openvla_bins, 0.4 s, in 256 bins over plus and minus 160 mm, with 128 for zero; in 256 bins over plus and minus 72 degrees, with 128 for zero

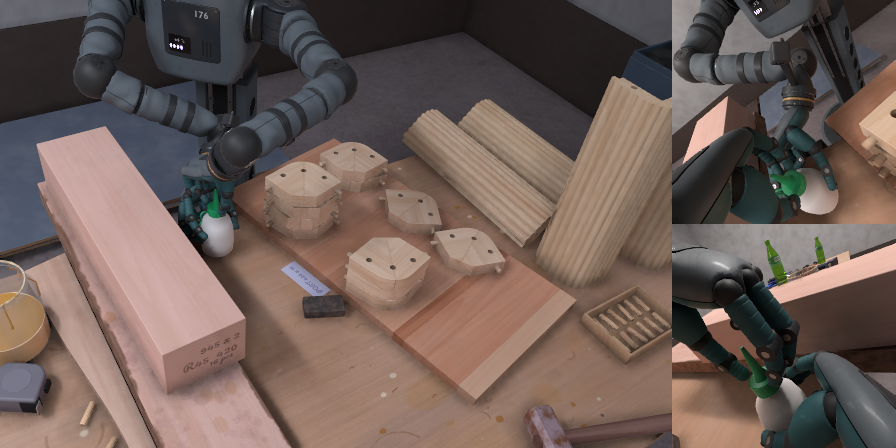R -227 11 1249, 44 89 -14, -82 33 -47, 52, tips 17 12 124, 24 77 125, 7 81 125, -10 42 56, -22 41 51. L -220 -39 1203, -10 74 67, 63 57 -53, 28, tips 14 -25 124, 23 -68 125, 6 -67 125, -10 -43 56, -22 -42 51. Camera 921, 10 -74 -67

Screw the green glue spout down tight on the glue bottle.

128 128 128 127 128 128 100 128 128 128 128 128 128 128 128 128 128 128 128 128 128 128 129 125 125 134 80 84 102 128 131 128 128 123 128 128 124 129 128 130 133 128 129 130
